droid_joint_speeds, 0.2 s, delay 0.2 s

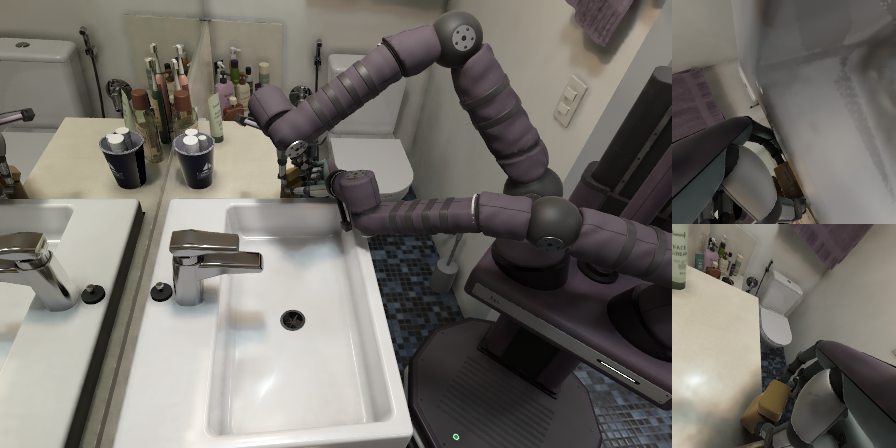R joints 75 19 33 97 -53 85 144, 254 -700 87, -1 2 -100, -97 -23 0, 37, tips 15 5 140, 15 79 141, 7 35 79, -9 32 70, -22 31 62. L joints -66 96 6 41 -113 -32 -5, 248 -692 47, 29 -87 -39, 95 21 23, 43, tips 14 -7 140, 25 -66 141, 7 -65 142, -9 -36 57, -23 -36 52. Torso joints 438. Camera 920 -122 741, -62 -40 -68, -61 78 10

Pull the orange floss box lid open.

[0.00, 0.00, 0.00, 0.00, 0.00, 0.00, 0.00, 0.71, 0.000, 0.021, 0.000, 0.000, -0.026, -0.001, 0.000, 0.000, 0.000, 0.000, 0.000, 0.000, 0.000, 0.000, 0.000, 0.00, 0.00, 0.00, 0.00, 0.00, 0.00, 0.00, 0.75, 0.002, 0.025, 0.010, 0.003, -0.019, 0.005, -0.003, -0.013, 0.008, 0.000, 0.000, 0.000, 0.000, 0.000, 0.000, 0.000]
